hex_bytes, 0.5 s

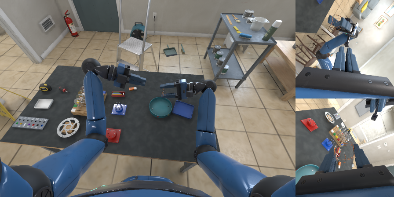R 82 543 447, -96 26 9, -20 -89 41, 46. L -23 437 416, 94 34 -3, 32 -85 42, 8. Base. Camera 1642, 0 81 59, 100 0 0

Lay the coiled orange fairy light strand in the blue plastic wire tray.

5C259D6C4BF85B87B2838800800800800800800E79800800800
